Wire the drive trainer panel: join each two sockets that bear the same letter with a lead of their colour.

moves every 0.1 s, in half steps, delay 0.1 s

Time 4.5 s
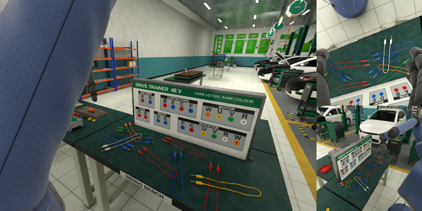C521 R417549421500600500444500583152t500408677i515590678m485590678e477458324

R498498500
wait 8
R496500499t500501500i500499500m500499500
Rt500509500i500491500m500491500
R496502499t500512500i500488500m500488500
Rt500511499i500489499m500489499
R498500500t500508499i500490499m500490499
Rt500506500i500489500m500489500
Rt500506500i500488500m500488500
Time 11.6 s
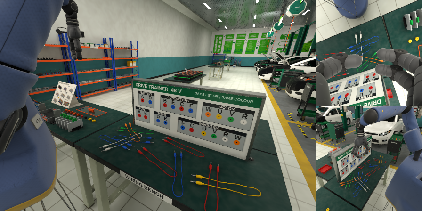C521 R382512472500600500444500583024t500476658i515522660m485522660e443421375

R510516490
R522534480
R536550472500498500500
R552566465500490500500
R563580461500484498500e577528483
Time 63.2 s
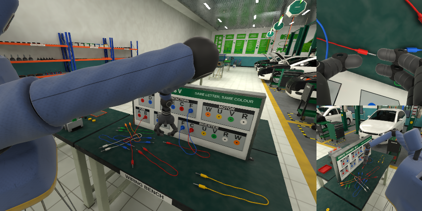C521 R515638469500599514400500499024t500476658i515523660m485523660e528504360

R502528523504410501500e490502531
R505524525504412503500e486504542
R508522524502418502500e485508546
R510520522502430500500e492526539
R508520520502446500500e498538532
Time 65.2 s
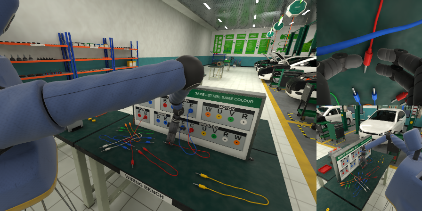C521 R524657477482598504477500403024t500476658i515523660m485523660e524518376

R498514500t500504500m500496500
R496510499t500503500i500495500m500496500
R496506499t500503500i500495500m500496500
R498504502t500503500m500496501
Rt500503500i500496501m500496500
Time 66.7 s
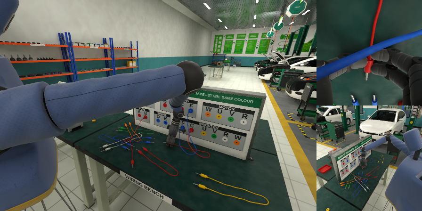C521 R524661477482598504477500403005t500485658i515511658m485513660e525521377

R496474499t500518488i500487493m500484491
R490464500500502500500t500515491i500490495m500486493
R478456500500506500500t500514491m500487493
R465450499500514498500
R444446495500530498500
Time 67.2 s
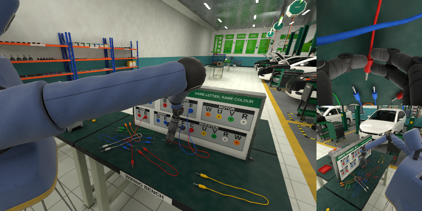C521 R522653477482598505473500404005t500485659i515511659m485513661e526516373

R425448489500550498500
R414450481501562496500t500516490i500489494m500485492e523510445
R409454476501568496500t500518488i500487493m500484491
R410460470501570496500t500520487i500486492m500482490
R413464465501568496500
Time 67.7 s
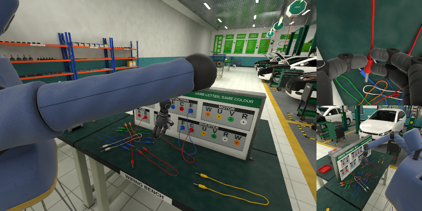C521 R503641473490599513433503425004t500485659i515511659m485513661e530515362

R421464458499568496500t500520486i500485491e502492488
R430460450498566498500t500520486m500481489e498480491
R451454448496564497500e498472489
R487448453496560497500e497468485
R523444466496558497500e498466479
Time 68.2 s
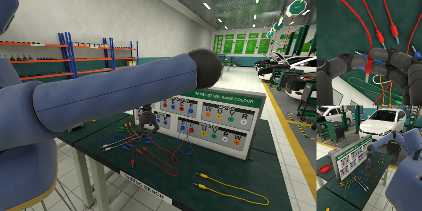C521 R485631461504599516402507479004t500486659i515510659m485513661e530511357

R556440485494562497500e483434493
R579436503494564499500e469406504
R592434520496548499500e473426503
R602434532496528497500e486460499
R606438541498512498500t500519487i500487492m500482490e491480506
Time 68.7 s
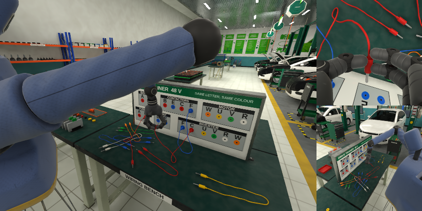C521 R501615458512599509406509532004t500486659i515510659m485513661e526493354

R601442548t500520486i500485491m500481489e489484516
R590450552e486488528
R577456554500500498500e485492536
R560468548
R541478541
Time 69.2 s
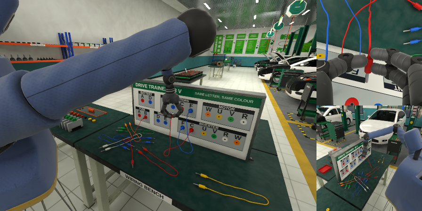C521 R528601470513599507408509537004t500486659i515510660m485513661e522488359

R527488530
R513494519
R504496509
Rt500519488i500487492m500482491
Rt500515490i500489494m500485492
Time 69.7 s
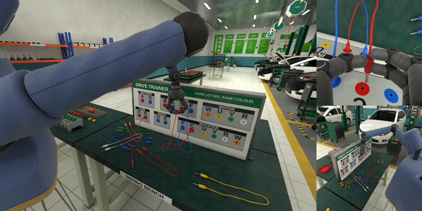C521 R535598478513599507408510537004t500486659i515510660m485513661e520488365

hold
Rt500515490m500485492
hold
R496498501
hold
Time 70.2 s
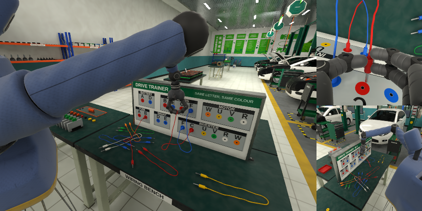C521 R535598478514599507408510537004t500485659i515511660m485513661e520488365

R496498499
hold
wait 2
R500498508500508500500e492498519
R505498517500514500500e484490531
R508496524498514498500e478488539
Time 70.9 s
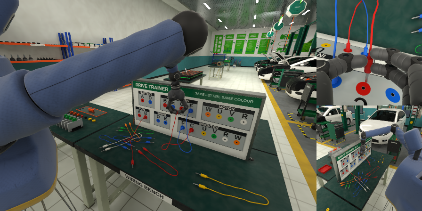C521 R536598479513599507409510540004t500485659i515511660m485513661e520488366

R509498524498510498500e482498537
R508502522500506500500e491508527
R507504516
R504500509
R500496508t500516490
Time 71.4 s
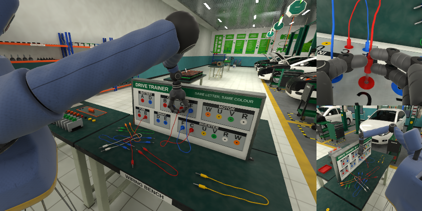C521 R539599484514599505412510546004t500485659i515510660m485513661e516486373

R498494508500500498500t500518488i500487492m500483491
R499494506t500520487i500485491m500481490
R499490506t500517489i500488493m500484491
R501490506t500516490i500489494m500485492
R502492511t500517489i500488493m500484491
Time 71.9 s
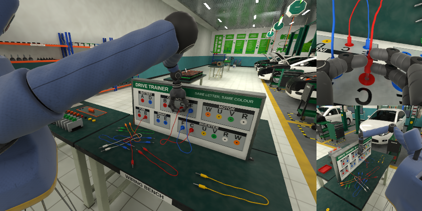C521 R539598485515599505412511546004t500485660i515510660m485513661e515486374

R503494515t500519487i500487492m500482490
R507494518t500520486i500485491m500481489
R510496520t500521485i500484490m500480488
R512496523
R513498529
